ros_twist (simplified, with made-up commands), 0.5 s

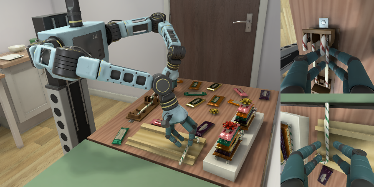R 668 -168 46, 38 4 -93, -92 -11 -38, 25, tips 19 -21 131, 19 20 131, -19 21 131, -19 -21 131. L 396 234 32, -31 -1 -95, 95 1 -31, 4, tips 19 10 130, 19 -9 130, -19 -10 131, -19 10 131. Base. Camera 924 -811 544, -51 76 -41, 85 52 -8

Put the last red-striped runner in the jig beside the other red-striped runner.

right_twist: {linear: {x: 0.014, y: -0.003, z: -0.031}, angular: {x: 0.00, y: 0.00, z: -0.02}}
right_gripper: {position: 0.015}
right_thumb: {thumb_x: 0.000, thumb_y: 0.012, thumb_z: 0.000}
right_index: {index_x: 0.000, index_y: -0.008, index_z: 0.000}
right_middle: {middle_x: 0.000, middle_y: -0.013, middle_z: 0.000}
right_ring: {ring_x: 0.000, ring_y: 0.009, ring_z: 0.000}
left_twist: {linear: {x: 0.000, y: 0.000, z: 0.001}, angular: {x: 0.00, y: 0.00, z: 0.00}}
left_gripper: {position: 0.002}
left_thumb: {thumb_x: 0.000, thumb_y: 0.015, thumb_z: 0.005}
left_index: {index_x: 0.000, index_y: -0.026, index_z: 0.011}
left_middle: {middle_x: 0.000, middle_y: -0.029, middle_z: 0.012}
left_ring: {ring_x: 0.000, ring_y: 0.031, ring_z: 0.012}
cmd_vel: {linear: {x: 0.000, y: 0.000}, angular: {z: 0.000}}
